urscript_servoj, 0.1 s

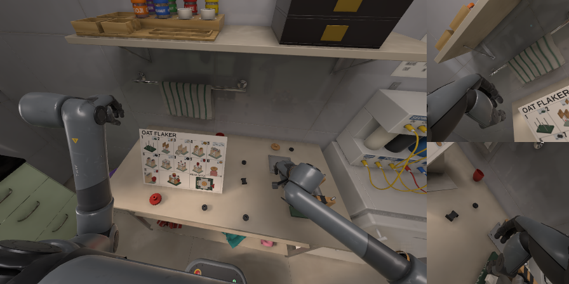R joints 8 55 -41 121 11 -66 45, 506 -234 141, 3 -20 -98, 98 18 -1, 51, tips 16 13 124, 27 81 124, 6 81 125, -13 40 66. L joints 10 20 22 136 14 -93 9, 499 421 404, 32 10 -94, -91 -24 -34, 14, tips 16 -31 123, 25 -62 124, 6 -62 124, -13 -40 66. Torso joints 781. Base. Camera 129 13 736, 68 11 -73, 16 -99 0
servoj([0.1368, 0.9594, -0.7071, 2.1173, 0.1937, -1.1544, 0.7810]) # right
rq_move(119) # right
set_thumb([0.016, 0.013, 0.124]) # right
set_index([0.027, 0.081, 0.124]) # right
set_middle([0.006, 0.081, 0.125]) # right
set_ring([-0.013, 0.040, 0.066]) # right
servoj([0.1665, 0.3484, 0.3811, 2.3710, 0.2461, -1.6286, 0.1502]) # left
rq_move(218) # left
set_thumb([0.016, -0.031, 0.123]) # left
set_index([0.025, -0.062, 0.124]) # left
set_middle([0.006, -0.062, 0.124]) # left
set_ring([-0.013, -0.040, 0.066]) # left
set_torso([0.781])
set_base([0.000, 0.000, 0.0000])

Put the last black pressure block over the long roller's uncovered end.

servoj([0.2198, 0.8245, -0.8043, 2.0083, 0.1215, -1.1710, 0.7842]) # right
rq_move(117) # right
set_thumb([0.017, 0.012, 0.124]) # right
set_index([0.026, 0.081, 0.124]) # right
servoj([0.1662, 0.3480, 0.3823, 2.3703, 0.2475, -1.6278, 0.1495]) # left
rq_move(217) # left
set_base([0.000, 0.000, 0.0001])
